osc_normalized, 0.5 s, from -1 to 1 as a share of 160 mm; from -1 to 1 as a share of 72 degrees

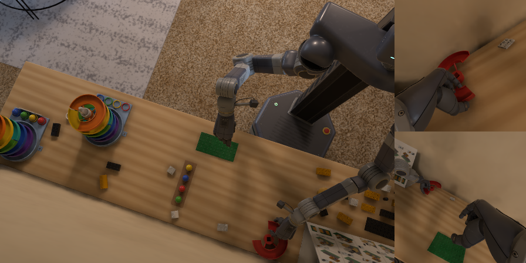R 437 -329 999, 1 27 -96, 97 25 9, 28, tips 15 17 125, 15 77 126, 6 44 74, -10 40 66, -21 40 59. L 648 39 736, 5 -20 -98, -99 -11 -3, 23, tips 15 -19 125, 15 -70 126, 6 -43 74, -10 -40 66, -22 -39 60. Base. Camera 720 -323 2250, -18 -11 -98, -50 87 0

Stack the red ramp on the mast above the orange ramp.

[0.000, 0.000, 0.000, 0.000, 0.000, 0.000, 0.43, 0.000, 0.000, 0.000, 0.000, 0.000, 0.000, 0.000, 0.000, 0.000, 0.000, 0.000, 0.000, 0.000, 0.000, 0.000, -0.001, 0.004, 0.072, 0.000, 0.000, 0.000, 0.89, 0.007, -0.132, -0.027, 0.013, 0.117, -0.039, 0.001, 0.000, -0.034, 0.001, 0.000, -0.033, 0.003, 0.000, -0.028, 0.000, 0.000, 0.000]
